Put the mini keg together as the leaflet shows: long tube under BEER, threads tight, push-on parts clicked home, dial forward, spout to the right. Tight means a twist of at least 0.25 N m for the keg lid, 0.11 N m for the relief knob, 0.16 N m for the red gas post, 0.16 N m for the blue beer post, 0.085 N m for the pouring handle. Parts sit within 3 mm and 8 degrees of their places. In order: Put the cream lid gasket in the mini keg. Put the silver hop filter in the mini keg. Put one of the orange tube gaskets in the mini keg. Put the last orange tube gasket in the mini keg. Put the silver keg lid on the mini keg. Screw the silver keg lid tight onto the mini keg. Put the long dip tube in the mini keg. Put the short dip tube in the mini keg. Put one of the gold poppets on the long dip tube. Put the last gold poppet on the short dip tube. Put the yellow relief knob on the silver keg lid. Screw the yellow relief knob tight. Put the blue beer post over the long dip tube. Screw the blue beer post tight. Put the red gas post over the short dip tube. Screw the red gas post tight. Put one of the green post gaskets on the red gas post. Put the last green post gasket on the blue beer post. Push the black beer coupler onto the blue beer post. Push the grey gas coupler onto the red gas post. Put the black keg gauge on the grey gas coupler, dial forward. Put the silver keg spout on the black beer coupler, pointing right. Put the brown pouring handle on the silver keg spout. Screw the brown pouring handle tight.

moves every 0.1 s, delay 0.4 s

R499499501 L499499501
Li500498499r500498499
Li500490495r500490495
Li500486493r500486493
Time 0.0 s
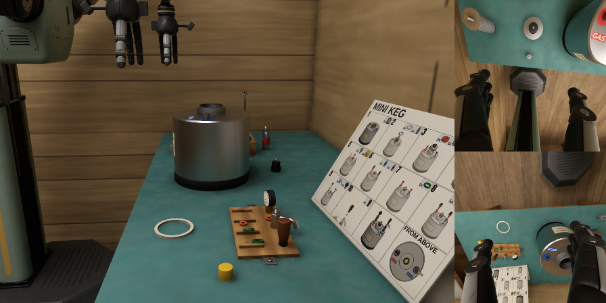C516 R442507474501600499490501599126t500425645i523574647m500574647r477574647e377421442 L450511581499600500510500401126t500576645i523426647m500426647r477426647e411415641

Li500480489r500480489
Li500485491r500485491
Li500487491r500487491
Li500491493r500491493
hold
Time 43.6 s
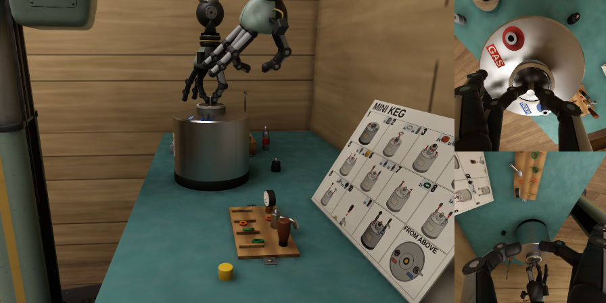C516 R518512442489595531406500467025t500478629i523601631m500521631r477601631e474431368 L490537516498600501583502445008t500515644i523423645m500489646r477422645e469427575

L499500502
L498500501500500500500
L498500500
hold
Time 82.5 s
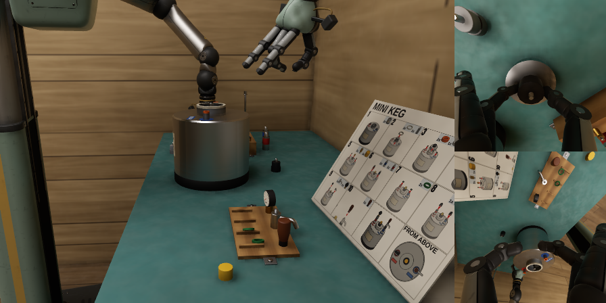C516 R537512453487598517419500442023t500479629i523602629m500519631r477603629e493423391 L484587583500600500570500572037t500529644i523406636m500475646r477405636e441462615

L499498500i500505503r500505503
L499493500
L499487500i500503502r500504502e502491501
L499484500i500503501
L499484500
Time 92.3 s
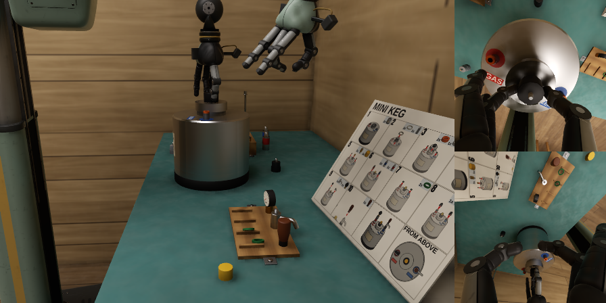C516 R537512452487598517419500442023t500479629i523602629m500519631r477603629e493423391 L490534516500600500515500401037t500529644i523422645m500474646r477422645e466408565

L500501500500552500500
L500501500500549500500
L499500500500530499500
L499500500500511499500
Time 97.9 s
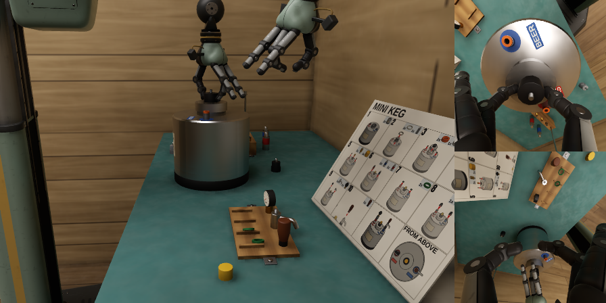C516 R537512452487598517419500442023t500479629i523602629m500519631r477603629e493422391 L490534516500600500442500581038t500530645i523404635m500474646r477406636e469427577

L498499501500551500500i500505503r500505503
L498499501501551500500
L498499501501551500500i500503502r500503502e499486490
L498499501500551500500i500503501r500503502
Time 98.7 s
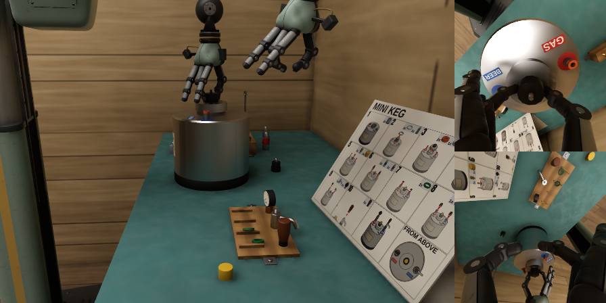C516 R537512452487598517419500442023t500479629i523602629m500519631r477603629e493423391 L490534516500600500581500559037t500529645i523415642m500474646r477416643e468417572

L499499501500551500500i500505502r500502501e498488487
L499499501500551500500
L499499501500552499500e499495494
L499499501500551499500e500502502
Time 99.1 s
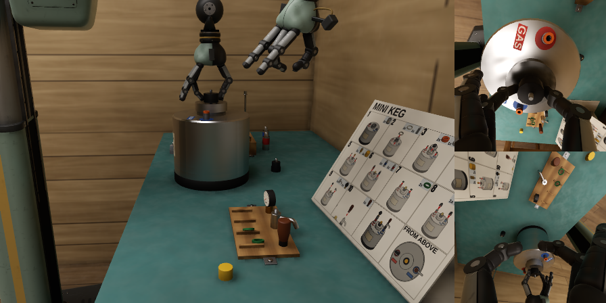C516 R537512452487598517419500442023t500479629i523602629m500519631r477603629e493422391 L490534516500600500600500494037t500529645i523418643m500474646r477417643e467412568

L499499501500551500500e501503500
L499499501501551500500e501503500
L499499500501551500500e501501499
L499499500500551500500e501502500
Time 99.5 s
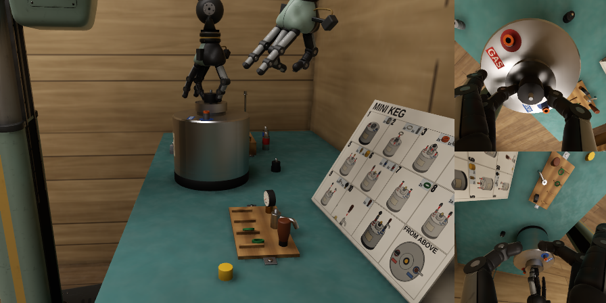C516 R537512452487598517419500442023t500479629i523602629m500519631r477603629e493423391 L490534516500600500567500426037t500529645i523422645m500474646r477419644e466409565

L499499500500552500500e500500499
L499499501500551500500e501503500
L499499500500551500500
L499499500500551500500
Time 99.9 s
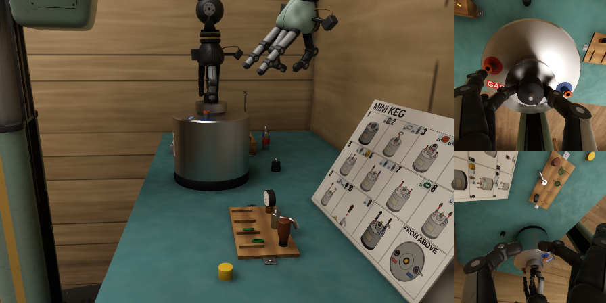C516 R537512452487598517419500442023t500479629i523602629m500519631r477603629e493422391 L490534516500600500485500401037t500529645i523422645m500474646r477419644e467409565

L499499500500547500500
L499499500500529500500
L499499501500510499500
hold
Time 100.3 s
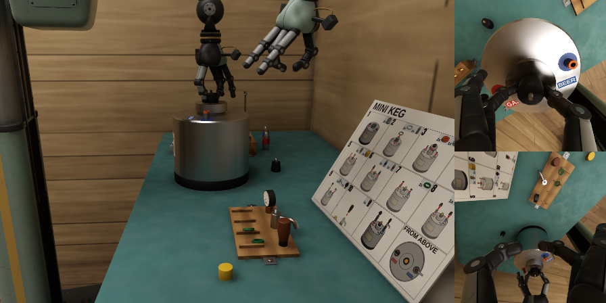C516 R537512453487598517419500442023t500479629i523602629m500519631r477603629e493422391 L490534516500600500426500433037t500529645i523422645m500474646r477419644e466407563

hold
Lt500488497m500517495r500501500
Lt500496499m500506499
L499499500500500500500t500501500m500499500r500499500
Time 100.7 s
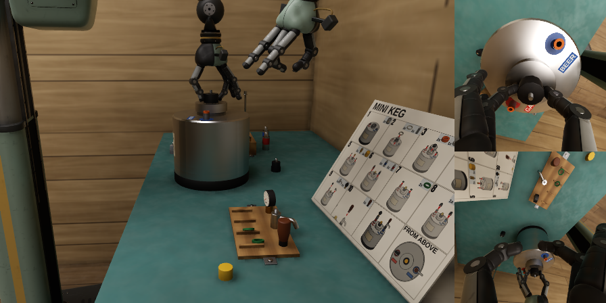C516 R537512452487598517419500442023t500479629i523602629m500519631r477603629e493422391 L490534516500600500407500463037t500529645i523422645m500474646r477419644e466405561

Lr500499500
Lt500501500
Lm500499500
Lt500503500m500497500
Lt500504500m500496500
Lm500498500
Lt500501500i500491495m500498500r500492495
L498499501500496500500i500483491r500486491
L498499501500478500500i500483490r500485490
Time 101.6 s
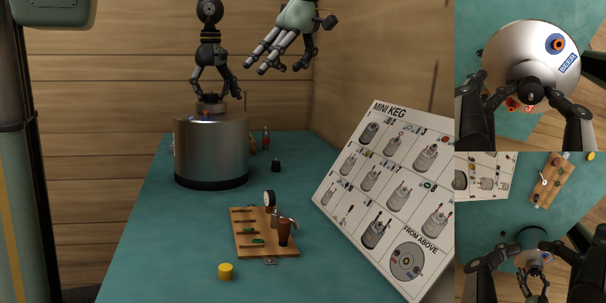C516 R537512452487598517419500442023t500479629i523602629m500519631r477603629e493422391 L491534516500600500407500463045t500533645i523422645m500470647r477419644e466405561

L498500501500459500500i500487492r500488491
L499500502500451500500i500490492r500491493
L499499502499450500500r500494495
L498499501499449499500e502512510
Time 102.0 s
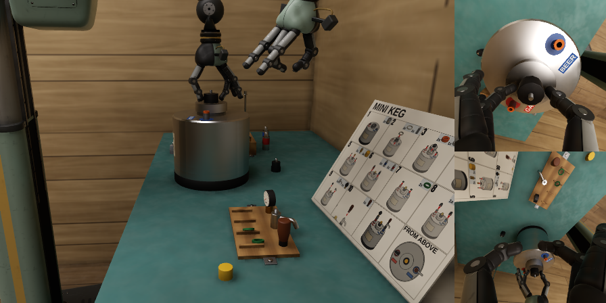C516 R537512452487598517419500442023t500479629i523602629m500519631r477603629e493422391 L490534516500600500410500457048t500534645i523411639m500469647r477410639e466406562

L498499500500449499500i500496496r500499499
L498499500500449500500i500497498r500498498
L498499500500449500500
L498500500500449500500i500496496
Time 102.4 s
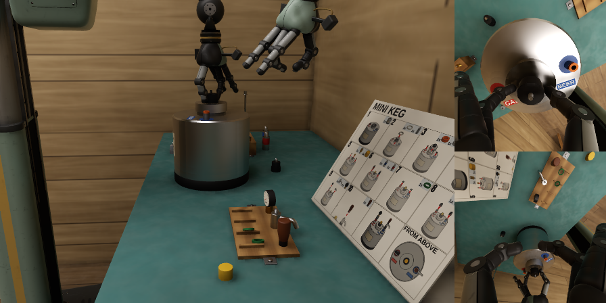C516 R537512453487598517419500442023t500479629i523602629m500519631r477603629e493423391 L490534516500600500472500404048t500534645i523401633m500468647r477399630e467412568

L499500501499449500500i500498498e502513507
L499499501499449499500
L498499500500449500500
L498500500500450500500
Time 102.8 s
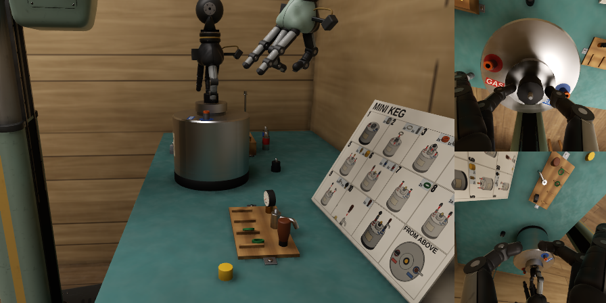C516 R537512452487598517419500442023t500479629i523602629m500519631r477603629e493423391 L490534516500600501548501412048t500534645i523399630m500468647r477399631e468418572

L499500500500449500500
L498499500500449500500e501512504
L498499500500450500500
L499499500500449500500
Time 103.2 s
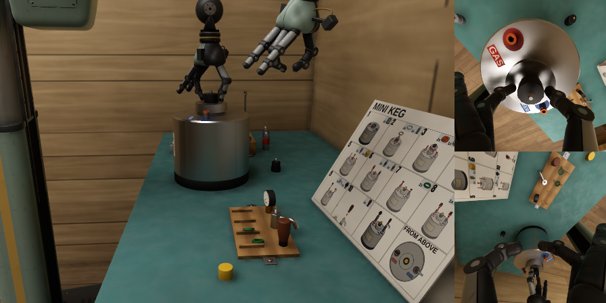C516 R537512452487598517419500442023t500479629i523602629m500519631r477603629e493422391 L490534516500600500596500471048t500534645i523398629m500468647r477399631e469424576

L499499501500449499500
L499500501500449499500e501510502
L499500500499449500500e500499500
L499499500499450500500
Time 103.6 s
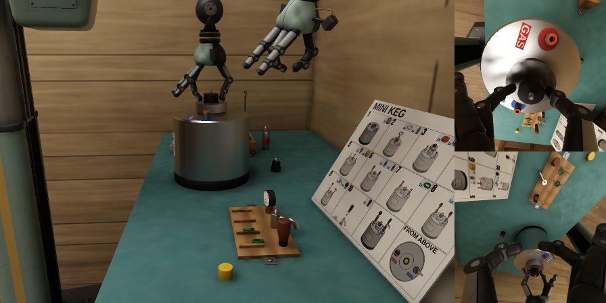C516 R537512452487598517419500442023t500479629i523602629m500519631r477603629e493423391 L490534516500600500588500547048t500534645i523398629m500468647r477399631e469430578

L499499501500449500500e500502501
L499499501500448500500e501497496
L499499500500449500500
L499499501499449500500e500501500
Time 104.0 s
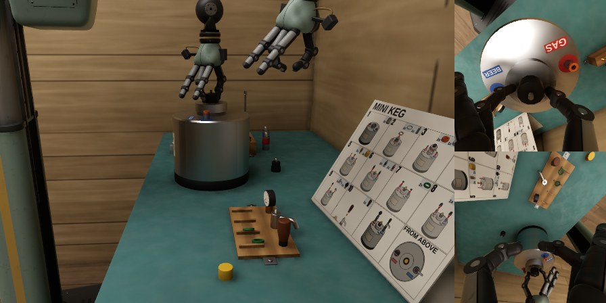C516 R537512452487598517419500442023t500479629i523602629m500519631r477603629e493423391 L490534516500600500539500592048t500534645i523398629m500468647r477399631e469432579

L499500502499450499500t500498500m500502500r500498498e500498498
L499499501500449499500t500495500m500505500
L498500501500453500500m500505500e500509503
L499499501499471500500t500495500m500505500
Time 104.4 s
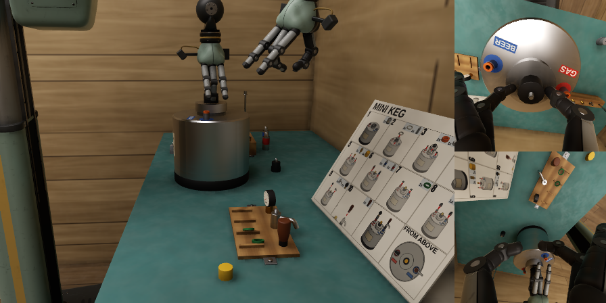C516 R537512452487598517419500442023t500479629i523602629m500519631r477603629e493422391 L490534516499600500462499593048t500534645i523398629m500468647r477399631e469432579

L499499500500490500500t500500501m500505500
L499499500500498500500t500495499i500501501m500508498r500498498
L498499500500503500500t500488497i500506505m500516495r500501501
L498499500500522500500t500483495m500522492r500505504
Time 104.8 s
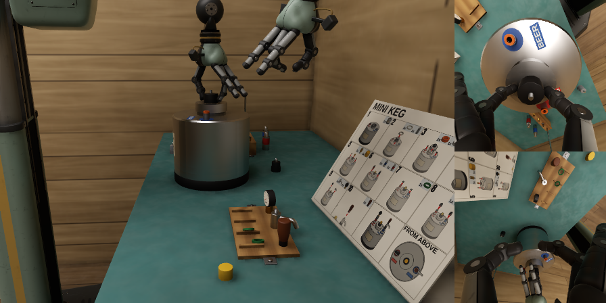C516 R537512452487598517419500442023t500479629i523602629m500519631r477603629e493423391 L490535516500600500411500546042t500531645i523398629m500472647r477400631e469434580

L498499500500542500500i500506505r500507505
L498499500500550500500t500483495i500506505m500523492r500507505e500487496
L498499500500551500500i500507505r500507505
L498499500500551500500i500507505r500507504
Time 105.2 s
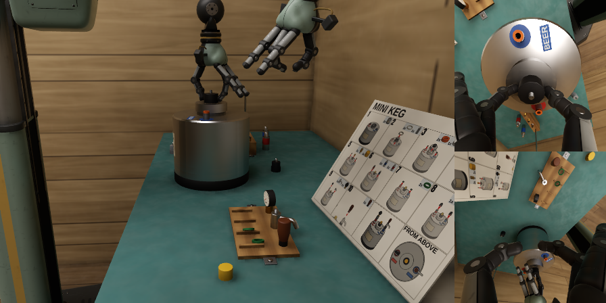C516 R537512452487598517419500442023t500479629i523602629m500519631r477603629e493423391 L491534516500600500416500554038t500530645i523402633m500474646r477402633e469433579

L498499500500551500500i500507504r500507504e500488493
L498499501501551500500i500507504r500506503
L498499501501551500500i500506504r500507503
L498499501500550500500i500507503r500506503e499487493
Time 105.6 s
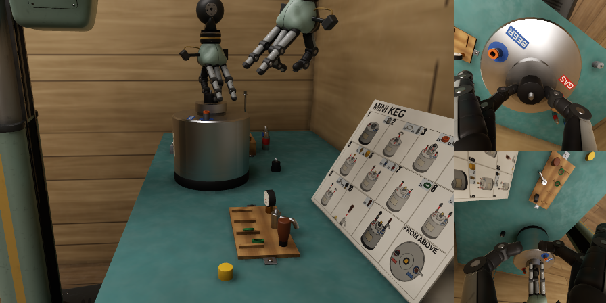C516 R537512452487598517419500442023t500479629i523602629m500519631r477603629e493423391 L490535516500600500468500595038t500530645i523408638m500474646r477409639e469428577

L498499501500551500500i500505502r500506503
L498499501500551500500
L498499501501551500500i500503501
L498499501501551500500e499486489
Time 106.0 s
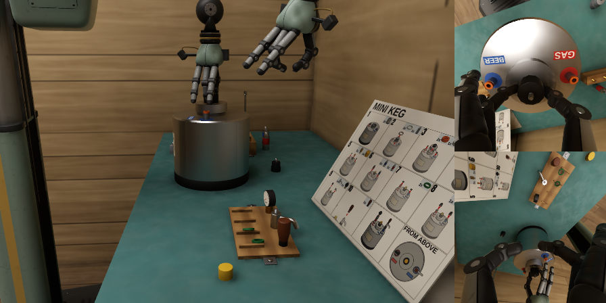C516 R537512452487598517419500442023t500479629i523602629m500519631r477603629e493423391 L490535516500600500553500585038t500530645i523416643m500474646r477419643e468422574

L499499501500551500500
L499499501500552500500
L499499502500552499500e498486488
L499499501500551499500
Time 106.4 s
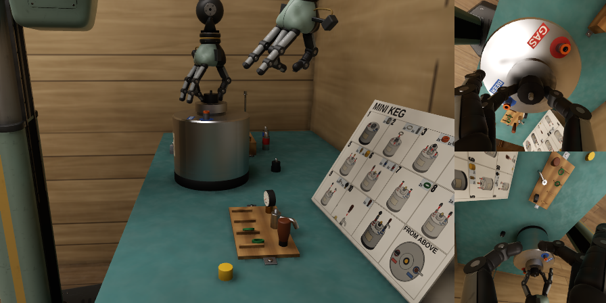C516 R537512452487598517419500442023t500479629i523602629m500519631r477603629e493423391 L490535516500600500594500533038t500530645i523421644m500474646r477422645e468416570

L499499501500550500500
L499499501500551500500e499497497
L500499501500552500500e501504503
L500499501500551500500e501503502
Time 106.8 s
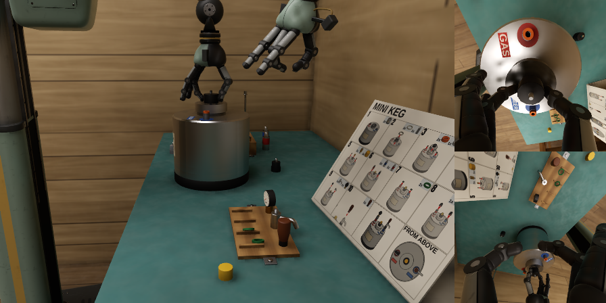C516 R537512452487598517419500442023t500479629i523602629m500519631r477603629e493422391 L490535516500600500590500456038t500530645i523422645m500474646r477422645e467410566

L500499501500551499500
L499499500500551499500e500499499
L500499500500551500500e501502500
L500499500500550500500e501502501
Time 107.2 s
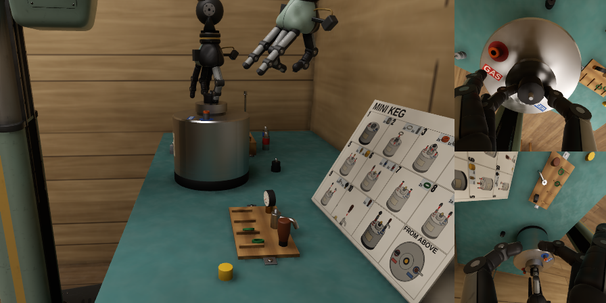C516 R537512453487598517419500442023t500479629i523602629m500519631r477603629e493422391 L490535516499600500524500403038t500529645i523422645m500474646r477422645e467410565

L499499500500551500500
L499499500500551500500
L499499500500548500500
L499498500500530500500
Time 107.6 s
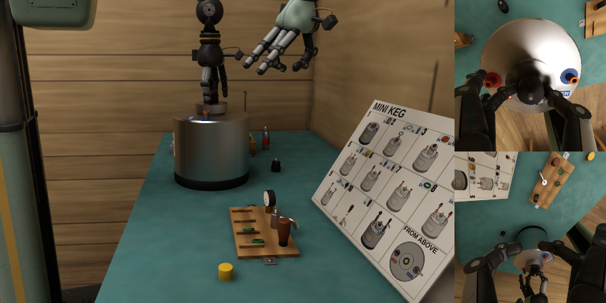C516 R537512452487598517419500442023t500479629i523602629m500519631r477603629e493422391 L490535516500600500449500414038t500529645i523422645m500474646r477422645e467409565

hold
L499499500
hold
Lt500488497m500518495
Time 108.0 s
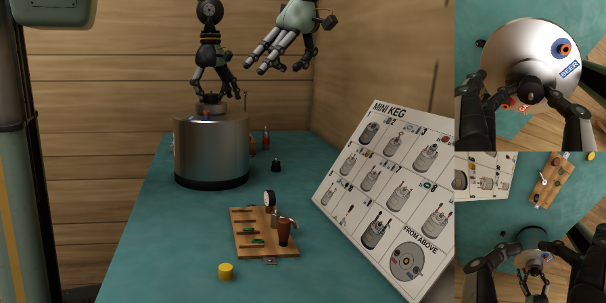C516 R537512452487598517419500442023t500479629i523602629m500519631r477603629e493422391 L490535516500600501409500460038t500529645i523422645m500474646r477422645e466406561

Lt500496499m500506499
Lt500501500m500499500
hold
Lt500501500
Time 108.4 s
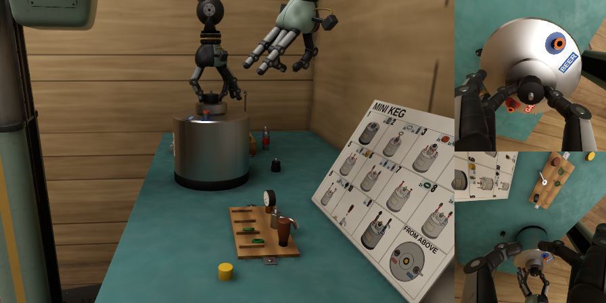C516 R537512452487598517419500442023t500479629i523602629m500519631r477603629e493422391 L490535516500600500407500463040t500531645i523422645m500473647r477422645e466405560

Lm500499500
Lt500503500m500498500
Lt500504500m500497500
hold
Lt500501500i500490495m500497500r500490495
L498499501500497500500i500483491r500484491
L498499501500479500500t500499500i500486492r500484490
L498499501500459499500i500487491r500487491
L499499502500450499500i500490492r500489492
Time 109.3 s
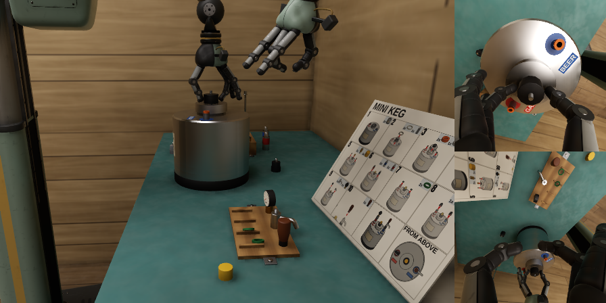C516 R537512452487598517419500442023t500479629i523602629m500519631r477603629e493422391 L491535516500600500407500463048t500535645i523420644m500469647r477421644e466405560

L498500501499449500500
L499500501499450500500r500496496
L498499501500450500500i500498498
L498499500500449500500r500499499e502512507
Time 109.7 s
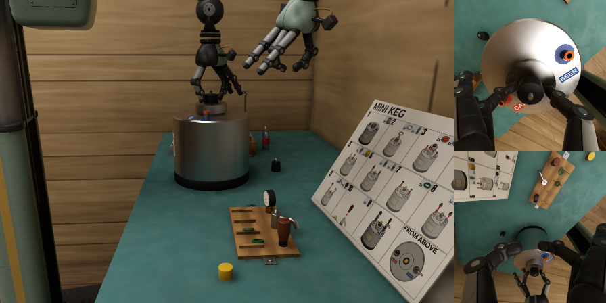C516 R537512452487598517419500442023t500479629i523602629m500519631r477603629e493422391 L490535516500600500446500416049t500534645i523401632m500468647r477400632e467409565

L498499500500449500500i500499499r500498498
L499499500500450499500
L498500501500449499500r500496496
L498500501499449500500r500496496
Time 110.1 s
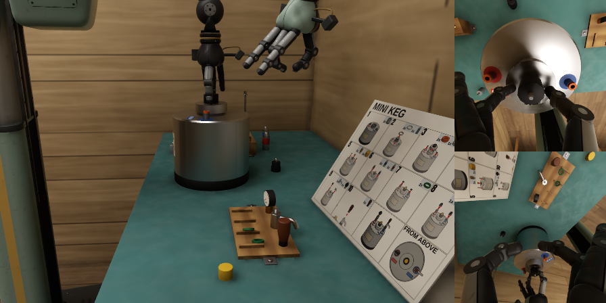C516 R537512452487598517419500442023t500479629i523602629m500519631r477603629e493423391 L490535516500600500521500402049t500534645i523398630m500468647r477401632e468415570

L499499500499449500500e502513505
L498499500500449500500
L498499500500449500500
L498500500500449500500
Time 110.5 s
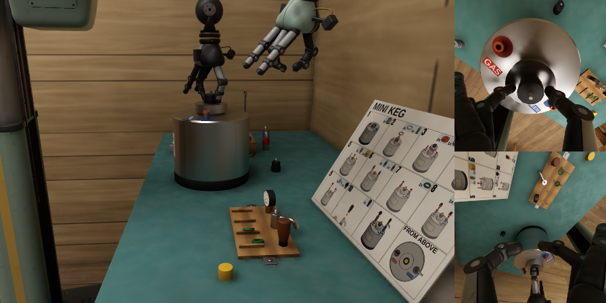C516 R537512452487598517419500442023t500479629i523602629m500519631r477603629e493423391 L490535516500600500578500437049t500534645i523398629m500468647r477401632e468422575

L499500500500450500500e501511503
L499500500500450500500
L499499501500449500500
L499499501500449499500
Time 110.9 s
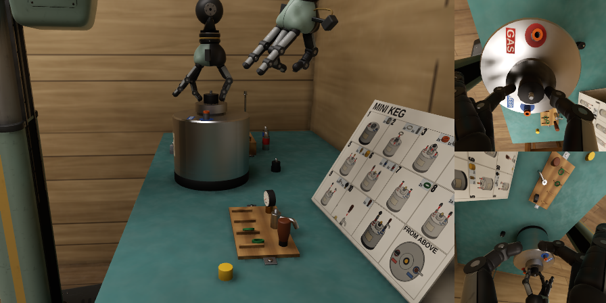C516 R537512452487598517419500442023t500479629i523602629m500519631r477603629e493422391 L490535516500600500599500511049t500534645i523398629m500468647r477401632e469427577

L499499500500449499500e501501498
L499499500499449500500e500496499
L499499500499449500500e500501500
L499500501500450500500e500499500
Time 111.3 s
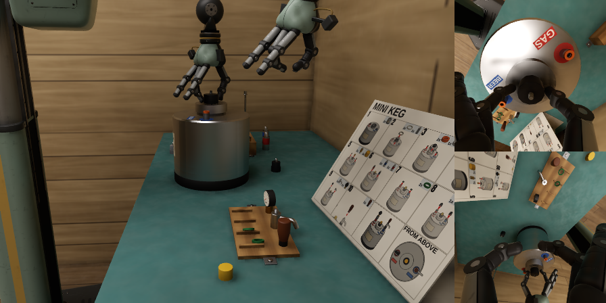C516 R537512452487598517419500442023t500479629i523602629m500519631r477603629e493423391 L490535516500600501563500577049t500534645i523398629m500468647r477401632e469433579

L499499501500449500500
L499499501500449500500e500500501
L499499501499449499500t500498500m500502500r500497497e500497499
L499499501500449499500t500495500m500505500
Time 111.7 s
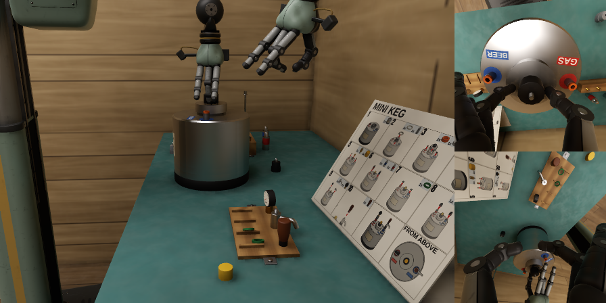C516 R537512452487598517419500442023t500479629i523602629m500519631r477603629e493423391 L490535516500600500491500600049t500534645i523398629m500468647r477401632e469431578

L498500501500453500500
L499500501499470500500t500495500m500505500r500496496
Lt500501500m500505500e500499499
L499499500500499500500t500495499m500507498r500496496
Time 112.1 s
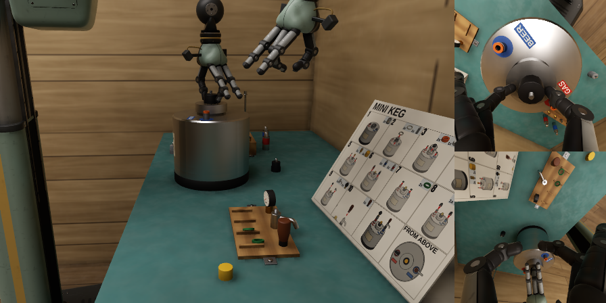C516 R537512452487598517419500442023t500479629i523602629m500519631r477603629e493422391 L490535516500600501418500557044t500532645i523398629m500470647r477402633e469432579

L499499500500504500500t500485496i500504504m500520493r500498499
L498499500500523500500t500475492i500506505m500532486r500501501
L498499500500543500500t500473490i500506505m500535484r500505504
L498499500500552500500t500473490i500506505m500536483r500507505
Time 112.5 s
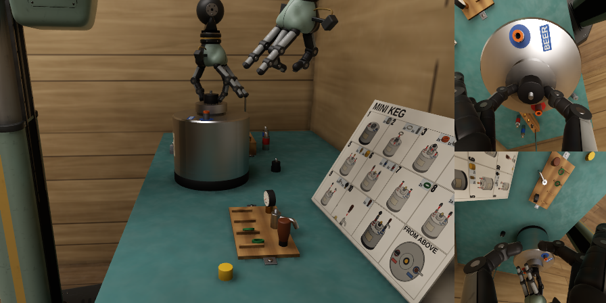C516 R537512453487598517419500442023t500479629i523602629m500519631r477603629e493422391 L491535516500600500409500542041t500531645i523398629m500473647r477402633e469433579

L498499500500554500500i500506505r500507505e500486494
L498499500500553500500i500507505r500505503
L498498500500554500500i500506504r500506504
L498499500500554500500r500507504e500487491
